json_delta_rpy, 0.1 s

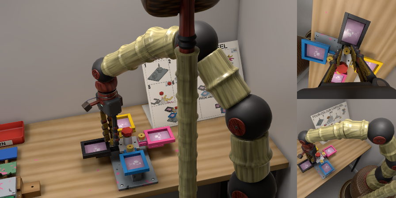R 444 378 106, -1 0 -100, 89 45 -1, 32. Camera -799 341 1059, 84 -7 -54, -11 -99 -5

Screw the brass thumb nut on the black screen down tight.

{"arm": {"position": {"x": 0.2, "y": -0.3, "z": 2.9}, "grip": 0.29}}
